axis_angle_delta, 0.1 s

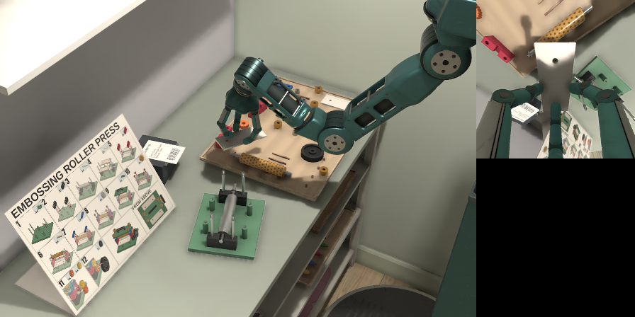R 555 87 169, 11 13 -99, -46 89 6, 37, tips 0 -32 152, 29 17 153, -13 8 146. Base. Camera -133 1345 1303, 36 -67 -65, -88 -48 1

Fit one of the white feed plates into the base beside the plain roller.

position: -2.7 5.7 0.0; rotation: -0.02 0.07 1.00 15.0; gripper: 2.3; thumb: 0.0 1.4 -0.5; index: -1.9 -1.1 -0.8; middle: 0.0 0.0 0.0
base: 0.0 0.0 0.0
